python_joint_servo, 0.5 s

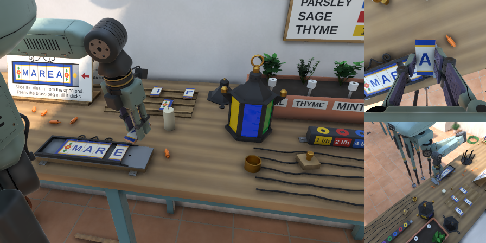R joints -51 108 68 141 72 86 -70, 519 -137 91, 18 -7 -98, -41 -91 -1, 34. Torso joints 619. Base. Camera -25 -342 482, 82 12 -55, 13 -99 -3
arm.servo_j([-0.885, 1.884, 1.188, 2.458, 1.265, 1.499, -1.220])
arm.gripper.move(0.034)
torso.move(0.619)
base.move(0.000, 0.000, 0.000)

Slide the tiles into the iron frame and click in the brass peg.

arm.servo_j([-0.760, 1.857, 1.321, 2.422, 1.202, 1.517, -1.625])
arm.gripper.move(0.024)
torso.move(0.618)
